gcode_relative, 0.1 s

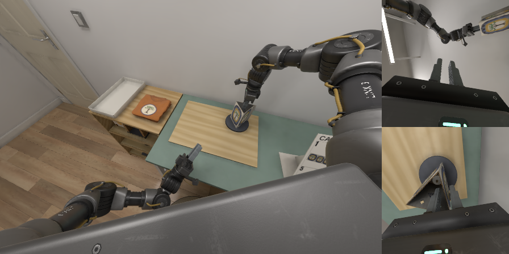R 588 -441 146, 0 0 -100, 86 -51 0, 22. L 361 -101 180, 45 -71 55, 72 -8 -69, 18. Base. Camera 121 -16 687, 57 -12 -81, -21 -98 0

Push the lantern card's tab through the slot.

T1 G91 G1 X0.1 Y-0.1 Z1.7
